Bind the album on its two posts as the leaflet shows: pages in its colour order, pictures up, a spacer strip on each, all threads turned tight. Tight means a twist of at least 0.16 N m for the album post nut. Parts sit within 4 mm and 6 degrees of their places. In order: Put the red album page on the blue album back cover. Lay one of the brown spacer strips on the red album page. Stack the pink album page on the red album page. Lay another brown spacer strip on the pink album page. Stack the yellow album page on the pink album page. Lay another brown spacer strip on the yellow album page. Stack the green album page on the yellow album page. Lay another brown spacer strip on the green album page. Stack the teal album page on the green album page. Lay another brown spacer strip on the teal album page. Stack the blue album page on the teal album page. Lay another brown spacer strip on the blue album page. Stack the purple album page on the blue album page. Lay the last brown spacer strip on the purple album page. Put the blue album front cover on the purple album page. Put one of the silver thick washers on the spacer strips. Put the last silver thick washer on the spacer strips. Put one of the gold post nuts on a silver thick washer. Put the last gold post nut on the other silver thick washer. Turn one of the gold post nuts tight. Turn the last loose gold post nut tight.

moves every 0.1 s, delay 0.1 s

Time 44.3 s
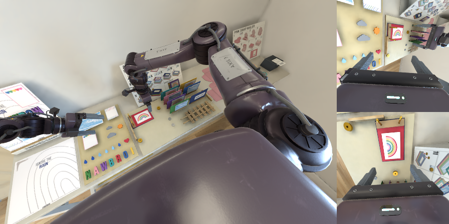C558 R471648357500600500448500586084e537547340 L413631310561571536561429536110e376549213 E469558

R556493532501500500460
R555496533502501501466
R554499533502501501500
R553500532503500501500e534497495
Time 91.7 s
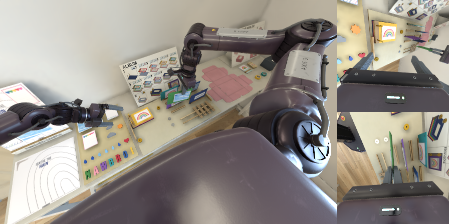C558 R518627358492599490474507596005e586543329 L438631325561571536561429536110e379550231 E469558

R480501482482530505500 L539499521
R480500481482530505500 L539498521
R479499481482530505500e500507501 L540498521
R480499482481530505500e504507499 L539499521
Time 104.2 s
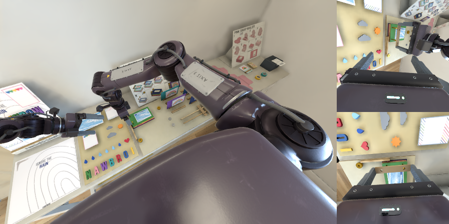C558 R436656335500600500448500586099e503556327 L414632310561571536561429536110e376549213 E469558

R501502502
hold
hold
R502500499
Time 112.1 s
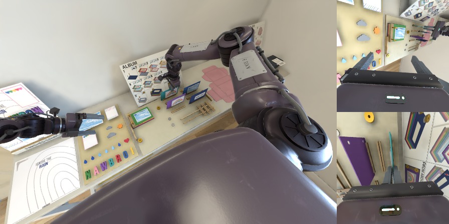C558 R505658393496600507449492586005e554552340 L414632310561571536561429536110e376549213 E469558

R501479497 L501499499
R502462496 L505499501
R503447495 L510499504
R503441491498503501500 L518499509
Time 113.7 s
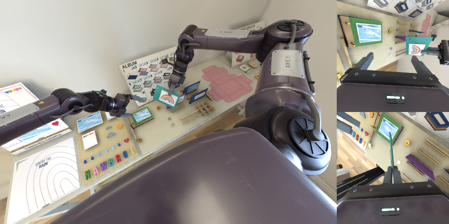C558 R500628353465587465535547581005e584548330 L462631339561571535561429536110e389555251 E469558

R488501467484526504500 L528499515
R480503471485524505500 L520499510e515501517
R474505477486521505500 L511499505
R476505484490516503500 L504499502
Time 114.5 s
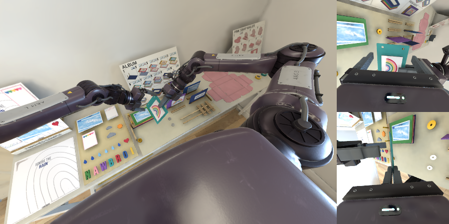C558 R488630337440571464561570536005e593555324 L474631346561571536561429536110e395556258 E469558

hold
L499499498
hold
hold
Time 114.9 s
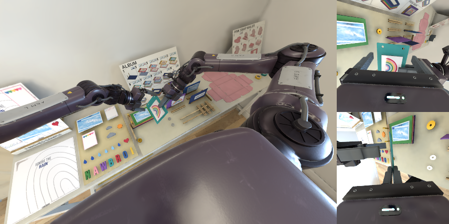C558 R488630337439571464561570536005e593555324 L473631346561571536561429536110e395556258 E469558

R499499498
hold
hold
hold
L504504501501500500500
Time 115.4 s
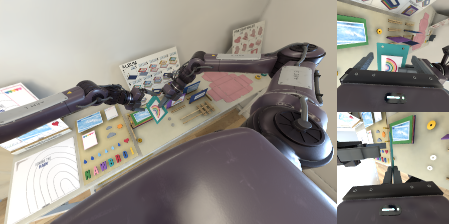C558 R488630337439571464561570536005e593555324 L473631346561571536561429536110e395556258 E469558

L508509504501500499500
L509511505
L509510505501500499478
L505506502
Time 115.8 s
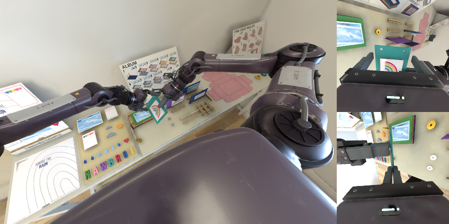C558 R488630337439571464561570536005e592555324 L477636348562570536560428535110e398560261 E469558

hold
R499499498
hold
hold
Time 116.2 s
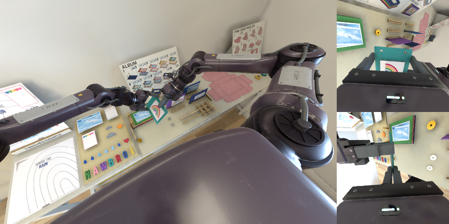C558 R488630337439571464561570536005e593555324 L477636349562570537560428535099e398560261 E469558

R500500499500500500527
hold
hold
hold
hold
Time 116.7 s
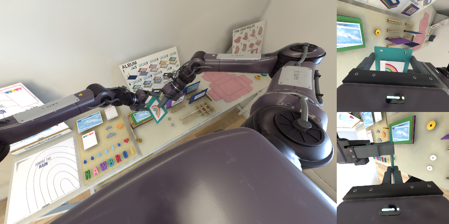C558 R488630337439571464561570536022e592555324 L478636348562569537560428535099e398560261 E469558

hold
R501498499
R505492502
R512486505
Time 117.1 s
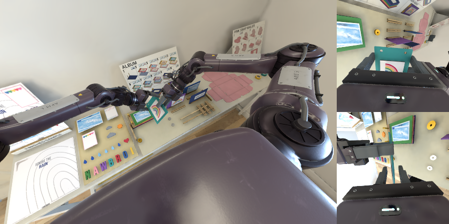C558 R488630337439571464561570536032e593555324 L478636348562569537560428535099e398560261 E469558

R524481510502496500500 L497501498498496501500
R535480513505490499500 L494502498495491502500
R539493511509483497500 L488505498491485502500
R538508507513478496540 L483507498487478503500
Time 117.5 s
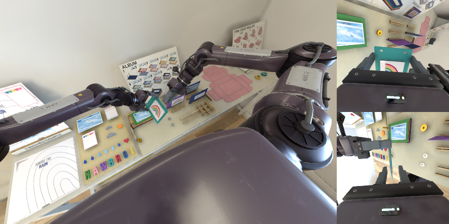C558 R498623342442573463559569543032e597553321 L476637348558572538558430542099e398560261 E469558

R537514506514475496540 L479510497485474504500
R538515506514474496540 L479510496484473505500
R539516506514474495540 L479509495484473505500e510497509
R539515507515474495540 L479509495484472505500e512497510
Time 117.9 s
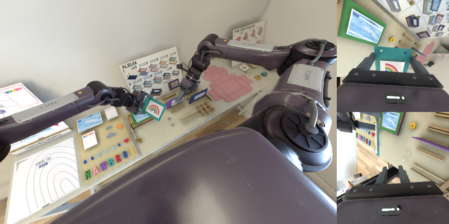C558 R517629346462584461538552576044e596551322 L467642347537584539536448578099e400560262 E469558

R539514507515474496540 L479509495484472504500e516498514
R539515507514475496540 L479510494484472504500
R538514508514475495531 L479509493484472505500
R538514509515475495500 L479508493484473505500
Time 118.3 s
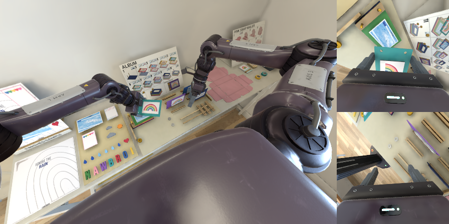C558 R534636350480593470506532595101e598552319 L457646345517594528500471596099e406560268 E469558

R538514508515475496500 L480508493484473504500
R537514508514475496500 L481509492484473504500
R536514509514476496500 L483511492486476504500e531500516
R533517510514477496500 L486512493489480503500e529495514
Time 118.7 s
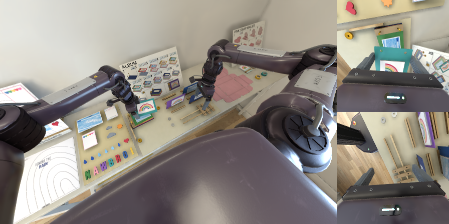C558 R549642354493598484475514596110e603553315 L450650343504599511466491594099e414561272 E469558

R524530510511482497500 L490512496494488502500e522498510
R513541509507489498500 L494513497498496501500e513504505
R503536507503495499500 L496511497
R498524504 L498507498
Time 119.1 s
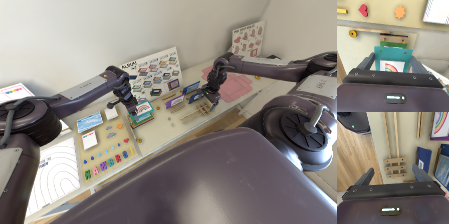C558 R559655359499600499450501587110e605554311 L445656342500600500448500586099e421561276 E469558

R497511501501500500500
L500500498
R500499498
hold
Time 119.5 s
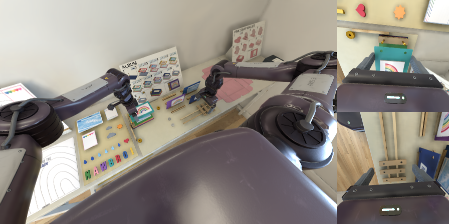C558 R559662360500600500449500586110e603555313 L445658342500600500449500586099e422562276 E469558

L500499498
hold
hold
hold
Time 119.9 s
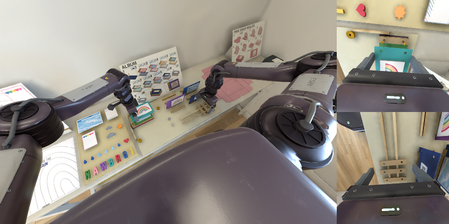C558 R559662360500600500449500586110e603555314 L445658341500600500449500586099e422562276 E469558

L499499497
R500498498 L498499497
L498499497
hold
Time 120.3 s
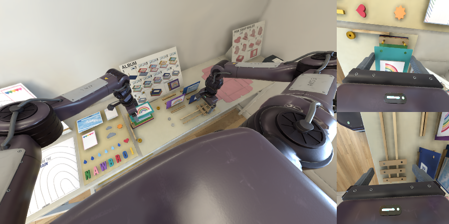C558 R559662360500600500449500586110e603555313 L444658341500600500449500586099e421562276 E469558

hold
hold
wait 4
L497500496
L494501495
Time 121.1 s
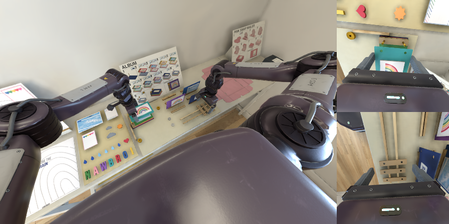C558 R559662360500600500449500586110e603555313 L444658341500600500449500586099e421562276 E469558

L493503494
L493504495
L496504496
L498503497
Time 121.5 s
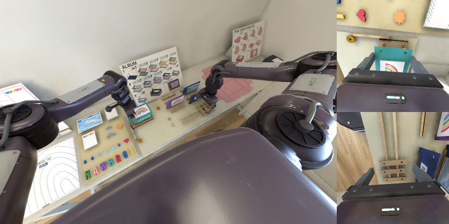C558 R559662360500600500449500586110e603555314 L442660340500600500449500586099e419562275 E469558

R500499499
hold
hold
R499505499 L499500498500499500500
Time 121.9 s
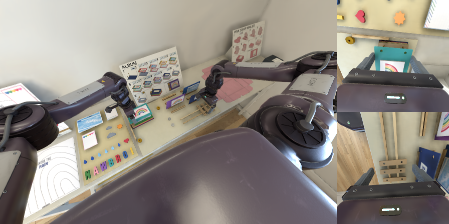C558 R559662360500600500449500586110e603555313 L441661339500600500449500586099e418563274 E469558

R499513499 L499502498
R500520499e490501513 L500504498
R500523500 L500505499
R500520500 L500510499
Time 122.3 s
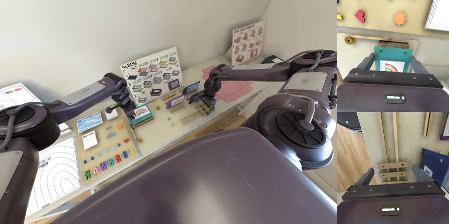C558 R559670361500600500449500586110e600556317 L441663339500600500448500585099e419564275 E469558

R501515497 L500514498
R500507498 L500516497
R500501498500499500478 L500515497501500500511
L499509498
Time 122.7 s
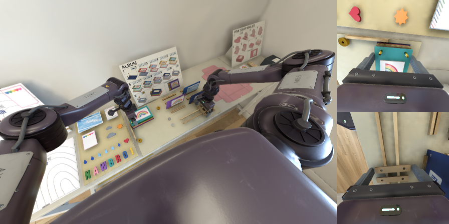C558 R559675360500600500449500586110e598557319 L441670339500600500448500585099e421568275 E469558

hold
hold
R499499500
hold
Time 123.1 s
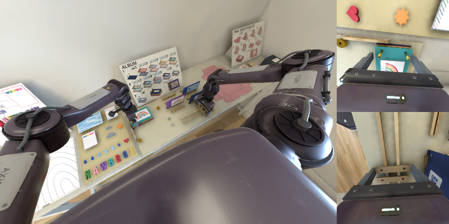C558 R559674361500600500449500586099e598557319 L441671339500600500448500585110e422569275 E469558

R499497499 L500497499
R500489498 L500490498
R500477498 L500480497500501500500
R499459498 L497468495502505499500
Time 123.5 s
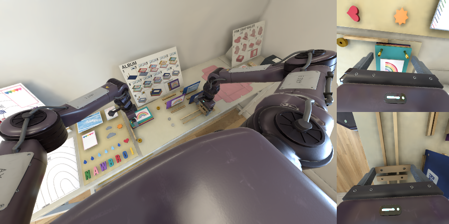C559 R559670361500600500449500586099e600556316 L441667339500600500448500586110e420566274 E469558

R494446497 L492460492505509499500
R476451492 L486467488510516498500e458475479
R457464487 L482478485513522496500
R442481484 L480484483514525496500
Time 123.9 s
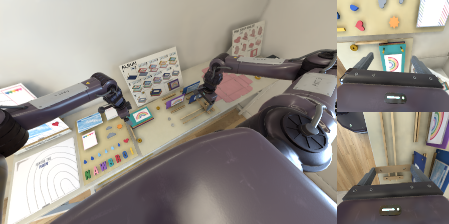C558 R549650358500600500449500586099e602553315 L436653335504599514469488595110e401556264 E469558

R436494483 L481485483514526496500
R436499482 L483485483514526496500
R437499482e456497533 L484485482514525496500
R437499481e449498530 L484484481514525496500
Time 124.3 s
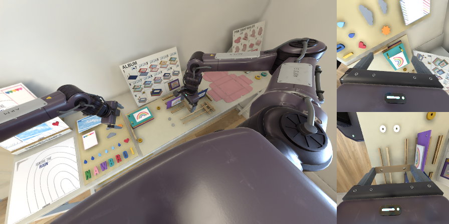C558 R525649352500600500449501586099e592553325 L430648329516594528502471596110e389553250 E469558

R436498481e446499528 L483484481514526496500
R435499481e442501524 L483485481514526496500
R435499482e439502519 L483484482515525495500
R436499482e437504512 L483485480514525496500
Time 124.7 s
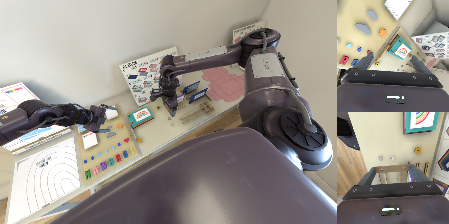C558 R497648344500600500449500586099e568552338 L423640321535586538535450580110e379550230 E469558

R436499482e436503506 L484483480514526496500
R437499482 L485484481514525496500
R437499482e434497494 L486486482513522497500
R437499483e434495489 L490489487509517498500
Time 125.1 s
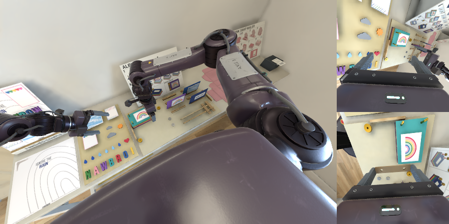C558 R469649336500600499449501586099e541553341 L416634313554575539556434550110e376549216 E469558

R438499484e435495481 L494493491505511498500
R444506492e440499477 L498496496503505499500
R454513502
R471517508
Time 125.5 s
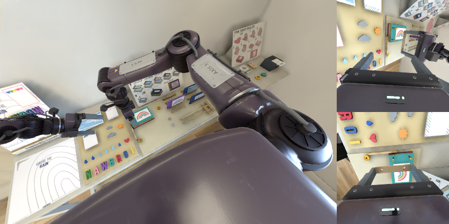C558 R440652332501600499449501586099e509553330 L413632310561570536561429536110e377548214 E469558

R487516512
R497511511
R500505506
R501502502
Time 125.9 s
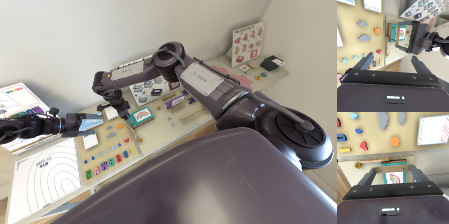C558 R436657336500600499449500586099e503557327 L413632310561571536561429536110e376548213 E469558

R501501500
hold
hold
hold
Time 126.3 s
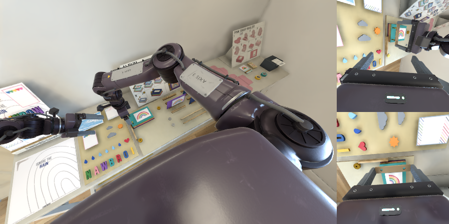C558 R436657336500600500449500586099e503557326 L413632310561571536561429536110e376548213 E469558

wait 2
R503499500 L502500500
R504499500 L503500500
L503499500
hold
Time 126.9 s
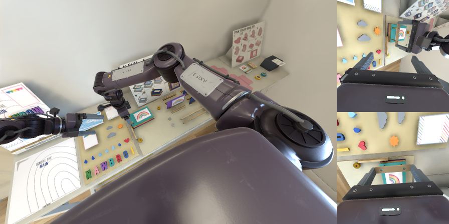C558 R436657336500600500449500586099e504557327 L414632310561570536561429536110e376548214 E469558

R502500499 L502499500
hold
hold
R505500501501499500500
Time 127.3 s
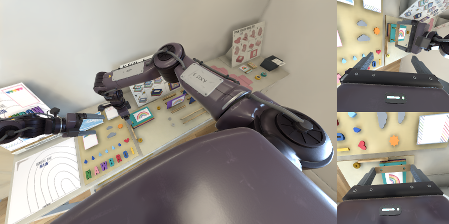C558 R436658336500600500449500586099e504557327 L414632310561570536561429536110e376548214 E469558

R508502502
R508503503
R507504502
R505504501
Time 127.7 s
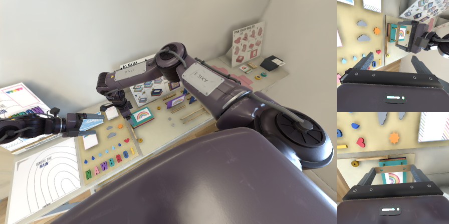C558 R439659337500600500448500585099e506558328 L414632310561571536561429536110e376548214 E469558

R503503500
hold
hold
hold
R502500500
